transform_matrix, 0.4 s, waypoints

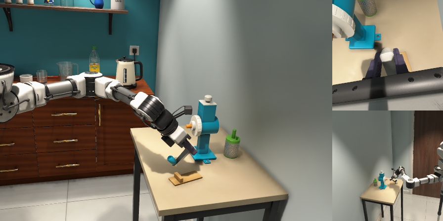R 811 -230 928, 67 -10 -73, -6 -100 8, 27. Base. Camera 278 -955 1417, 47 80 -37, 87 -48 7
matrix: 0.737 -0.062 0.673 0.811 0.007 -0.995 -0.099 -0.230 0.676 0.078 -0.733 0.928; gripper: 0.027
base: 0.000 0.000 0.000

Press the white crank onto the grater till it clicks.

matrix: 0.315 -0.154 0.937 0.806 0.010 -0.986 -0.165 -0.168 0.949 0.061 -0.309 0.954; gripper: 0.000
